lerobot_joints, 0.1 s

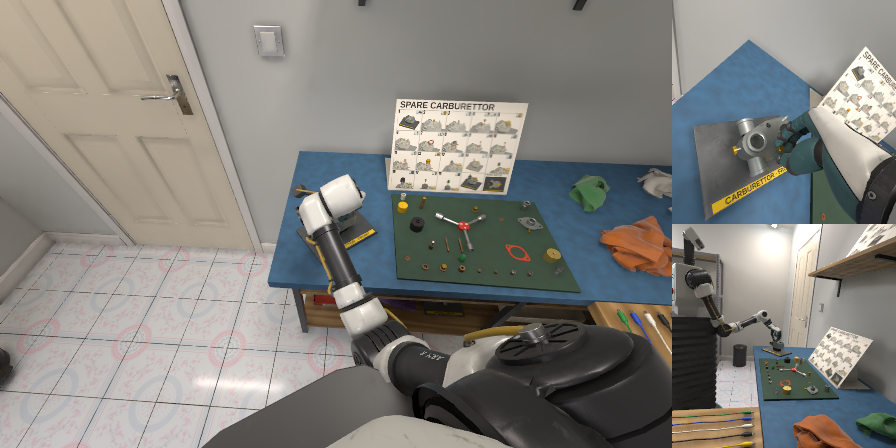R joints 21 -2 93 -24 -79 35, 539 -285 105, 5 -2 -100, 80 -60 5, 2, tips 15 38 124, 24 56 126, 6 54 124, -10 42 56, -22 41 51. Torso joints 395. Base. Head -26 49. Camera 68 -37 694, 58 -28 -76, -43 -90 0
{"j1.pos": 20.5, "j2.pos": -1.5, "j3.pos": 92.6, "j4.pos": -24.2, "j5.pos": -79.0, "j6.pos": 34.9, "grip.pos": 2, "thumb_x.pos": 14.6, "thumb_y.pos": 37.9, "thumb_z.pos": 124.0, "index_x.pos": 23.7, "index_y.pos": 55.6, "index_z.pos": 125.9, "middle_x.pos": 5.5, "middle_y.pos": 54.0, "middle_z.pos": 124.3, "ring_x.pos": -10.1, "ring_y.pos": 42.3, "ring_z.pos": 56.0, "little_x.pos": -21.7, "little_y.pos": 40.8, "little_z.pos": 51.0, "t1.pos": 395.0, "forward.pos": 0.0, "left.pos": 0.0, "turn_left.pos": 0.0, "pan.pos": -25.7, "tilt.pos": 48.8}

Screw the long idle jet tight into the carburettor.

{"j1.pos": 27.1, "j2.pos": -6.1, "j3.pos": 79.9, "j4.pos": -41.2, "j5.pos": -87.7, "j6.pos": 60.9, "grip.pos": 0, "thumb_x.pos": 17.6, "thumb_y.pos": 51.6, "thumb_z.pos": 119.1, "index_x.pos": 22.0, "index_y.pos": 46.8, "index_z.pos": 122.7, "middle_x.pos": 5.4, "middle_y.pos": 50.1, "middle_z.pos": 122.7, "ring_x.pos": -10.7, "ring_y.pos": 42.8, "ring_z.pos": 55.5, "little_x.pos": -21.4, "little_y.pos": 41.2, "little_z.pos": 50.5, "t1.pos": 395.0, "forward.pos": 0.0, "left.pos": 0.0, "turn_left.pos": 0.0, "pan.pos": -25.6, "tilt.pos": 48.7}
